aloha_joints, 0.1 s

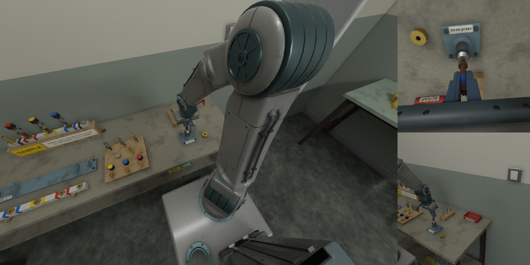R joints 58 8 61 137 -18 22 18, 440 -1 126, 30 0 -95, 0 100 0, 8. Torso joints 511. Camera -8 120 664, 55 -24 -80, -40 -92 0
[1.011, 0.131, 1.057, 2.397, -0.319, 0.387, 0.306, 0.08, 0.511]

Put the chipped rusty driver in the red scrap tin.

[1.205, -0.007, 1.194, 2.346, 0.022, 0.488, -0.034, 0.00, 0.511]
